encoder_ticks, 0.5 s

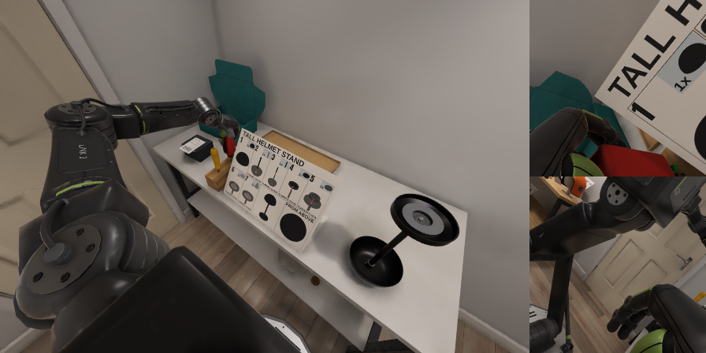R joints 13 76 -33 96 130 -91 -112, 258 -332 142, -17 33 -93, -42 83 37, 29, tips 15 25 124, 24 69 126, 7 69 125, -10 40 66, -21 39 59. L joints 98 77 -114 81 69 -36 10, 527 574 201, 5 32 -94, -100 5 -4, 43, tips 14 -15 125, 23 -73 126, 6 -73 125, -10 -43 56, -22 -42 50. Torso joints 464. Base. Head 37 46. Camera 85 48 673, 55 41 -72, 60 -80 0
2194,2914,1668,3139,3529,1008,777,29,15,25,124,24,69,126,7,69,125,-10,40,66,-21,39,59,3163,2922,747,2965,2827,1636,2160,43,14,-15,125,23,-73,126,6,-73,125,-10,-43,56,-22,-42,50,464,0,0,2048,2468,2576

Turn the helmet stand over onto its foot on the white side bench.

2193,2915,1668,3140,3530,1009,776,29,15,25,124,24,69,126,7,69,125,-10,40,66,-21,39,59,3159,2923,743,2967,2828,1638,2163,61,15,-8,124,23,-85,125,6,-85,125,-10,-40,66,-21,-39,59,464,0,0,2048,2468,2576
